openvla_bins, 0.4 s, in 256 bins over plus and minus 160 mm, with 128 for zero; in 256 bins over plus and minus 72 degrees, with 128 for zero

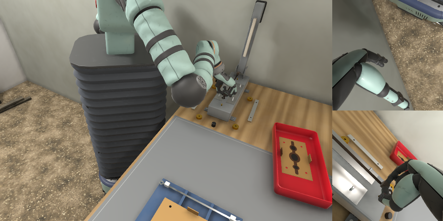R 236 -58 886, -2 75 66, 89 32 -33, 0, tips 14 30 91, 16 50 92, 4 34 54. L -350 -144 1510, -75 38 55, -66 -49 -57, 81, tips 13 10 103, 18 -89 104, 3 -89 105. Base. Camera 1366, 3 -77 -64

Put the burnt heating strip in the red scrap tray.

128 123 124 128 128 128 0 128 128 128 128 128 128 128 128 128 128 128 128 128 128 128 255 128 128 128 128 128 128 128 128 128 128 128 128
